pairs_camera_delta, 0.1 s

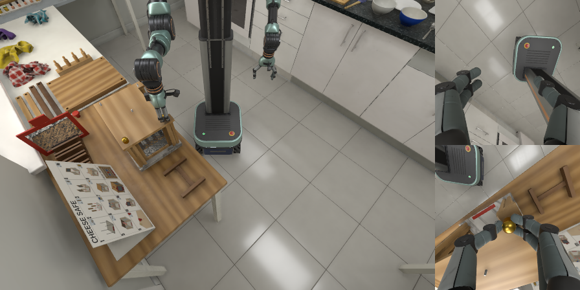R -221 -126 888, 2 51 86, 19 84 -50, 12, tips 0 -15 144, 12 14 145, -12 16 146. L 281 -418 1294, 1 51 86, -100 1 1, 90, tips 0 54 145, 12 -53 147, -12 -53 147. Base. Camera 1734, -2 -51 -86

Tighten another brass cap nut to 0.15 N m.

R: position x=+0 y=+0 z=-1 rotation rx=+0.6 ry=+14.1 rz=+23.6 grip=-12 thumb thumb_x=+0 thumb_y=+14 thumb_z=-6 index index_x=+0 index_y=-10 index_z=-4 middle middle_x=+0 middle_y=-14 middle_z=-6 | L: position x=+0 y=+0 z=+0 rotation rx=+0.1 ry=+0.1 rz=+0.0 grip=+1 thumb thumb_x=+0 thumb_y=+0 thumb_z=+1 index index_x=+0 index_y=+0 index_z=+0 middle middle_x=+0 middle_y=+0 middle_z=+0 | base forward=+0 left=+0 turn_left=+0.0
